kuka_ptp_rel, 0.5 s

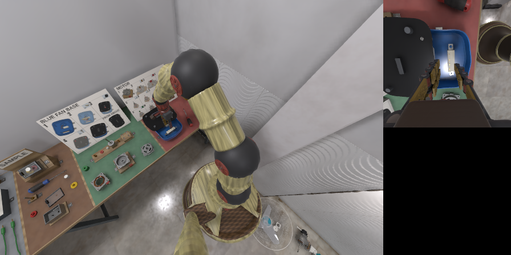R joints -19 18 25 100 0 37 87, 540 174 923, 0 0 -100, -93 -38 0, 36. Torso joints 230. Camera 39 172 1705, 47 -16 -87, -32 -95 0

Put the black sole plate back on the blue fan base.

PTP_REL {A1 -0.58, A2 10.81, A3 -5.90, A4 -15.88, A5 0.04, A6 10.77, A7 0.80}
